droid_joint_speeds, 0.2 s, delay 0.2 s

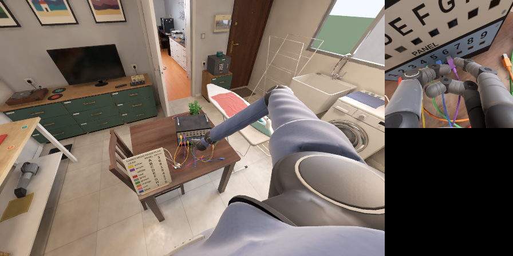R joints 72 58 -125 101 -8 -55 -113, 758 -505 822, 64 -31 -70, -66 -69 -31, 0, tips 0 -7 166, 15 19 177, -15 -25 119. Torso joints 916. Base. Camera 126 -54 1736, 61 -39 -69, -54 -84 0

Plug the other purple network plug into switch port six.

[0.00, 0.00, 0.00, 0.00, -0.01, 0.01, 0.00, 1.00, 0.000, 0.000, 0.000, 0.000, 0.000, 0.000, 0.000, 0.000, 0.000, 0.000, 0.000, 0.000, 0.00]
